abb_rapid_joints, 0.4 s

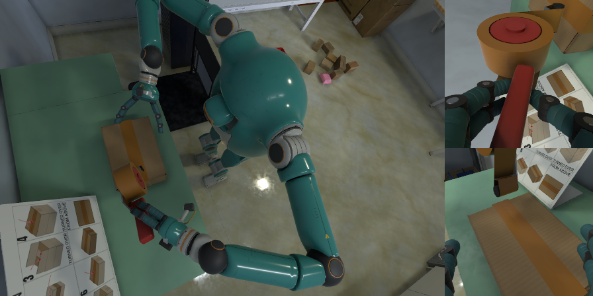R joints 73 78 -66 138 50 -32 128, 424 -61 204, 46 70 -54, 85 -52 4, 126, tips 0 -75 146, 12 75 147, -12 74 147. L joints 29 92 -11 117 127 -30 -43, 494 240 302, 56 -73 -39, -14 38 -91, 16, tips 0 18 145, 12 -14 146, -12 -16 146. Torso joints 467. Base. Camera 416 304 931, -31 -23 -92, -90 39 21
T_ROB_R: MoveAbsJ [72.7,77.6,-65.5,138.0,49.7,-32.2,127.8], vmax, fine, tool0;
T_ROB_R: g_MoveTo 126.1;
T_ROB_R: Set_thumb [0.0,-75.0,146.0];
T_ROB_R: Set_index [11.5,74.5,146.6];
T_ROB_R: Set_middle [-11.5,73.6,146.8];
T_ROB_L: MoveAbsJ [28.5,92.4,-11.1,117.1,126.9,-30.4,-42.8], vmax, fine, tool0;
T_ROB_L: g_MoveTo 16.0;
T_ROB_L: Set_thumb [0.0,17.8,144.9];
T_ROB_L: Set_index [11.5,-14.4,146.0];
T_ROB_L: Set_middle [-11.5,-16.2,146.4];
Set_torso [467.1];
Set_base [0.0,0.0,0.0];

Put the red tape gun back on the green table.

T_ROB_R: MoveAbsJ [76.5,76.7,-62.9,137.9,53.4,-41.3,134.6], vmax, fine, tool0;
T_ROB_R: Set_thumb [0.0,-75.3,145.9];
T_ROB_R: Set_index [11.5,74.4,146.7];
T_ROB_R: Set_middle [-11.5,73.9,146.7];
T_ROB_L: MoveAbsJ [49.2,96.5,-36.2,126.9,101.1,-16.7,2.8], vmax, fine, tool0;
T_ROB_L: g_MoveTo 0.7;
T_ROB_L: Set_thumb [0.0,-7.6,133.6];
T_ROB_L: Set_index [11.5,6.5,135.3];
T_ROB_L: Set_middle [-11.5,7.7,134.0];
Set_base [0.0,-0.1,0.0];
